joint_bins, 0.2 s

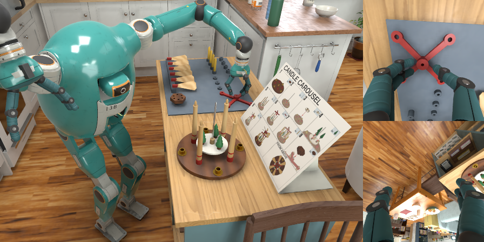R joints 97 127 -39 124 121 -93 -57, 334 -387 339, 34 0 -94, 0 100 0, 126, tips 0 -75 146, 12 74 147, -12 74 147. L joints 86 97 -77 99 -80 74 -117, 458 457 52, -1 -1 -100, -74 -67 1, 38, tips 0 28 145, 12 -27 147, -12 -27 147. Torso joints 428. Base. Camera 901 -633 728, -46 66 -60, 82 58 1

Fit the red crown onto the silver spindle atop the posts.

128 128 128 128 128 128 128 255 128 128 128 128 128 128 128 128 128 137 127 111 128 128 120 128 76 128 128 128 128 128 128 128 128 128 128 128 128 128
